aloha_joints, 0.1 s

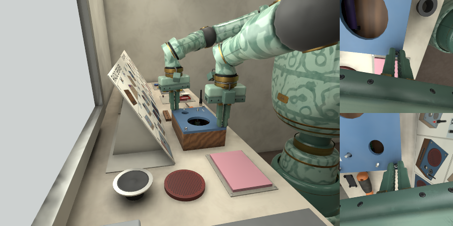R joints 80 21 -88 81 107 -101 -15, 517 -95 884, -1 0 -100, 96 29 -1, 7. L joints 88 25 -105 114 102 -91 31, 375 66 883, 1 0 -100, -100 -4 -1, 7. Torso joints 336. Base. Camera 556 629 1145, -3 -93 -37, -100 4 -3
[1.543, 0.432, -1.829, 1.986, 1.776, -1.589, 0.539, 0.07, 1.405, 0.374, -1.538, 1.419, 1.866, -1.767, -0.259, 0.07, 0.336, 0.000, 0.000, 0.000]

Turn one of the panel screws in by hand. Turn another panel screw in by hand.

[1.520, 0.435, -1.805, 1.987, 1.774, -1.624, 0.107, 0.00, 1.432, 0.372, -1.580, 1.416, 1.880, -1.726, 0.191, 0.00, 0.336, 0.000, 0.000, 0.000]
